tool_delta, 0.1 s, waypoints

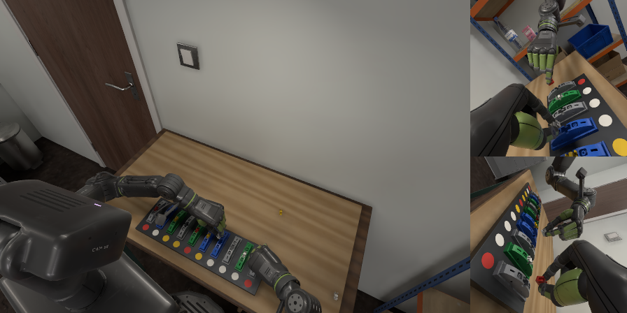R 68 790 296, 8 77 64, -83 -30 47, 0, tips 15 37 125, 16 57 126, 7 45 64, -10 41 58, -22 42 52. L -65 790 372, 28 95 -14, -88 31 36, 0, tips 15 -38 125, 16 -57 126, 6 -44 65, -10 -42 58, -22 -41 52. Base. Camera 883, -1 74 67, 100 1 0

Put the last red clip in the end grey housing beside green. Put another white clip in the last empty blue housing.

R513496505500500500500t501508498i501492498m500500500r500500500l501499500 L508494514500501504500t500492497i501508497m500500500r500501501l501500500 B500500500
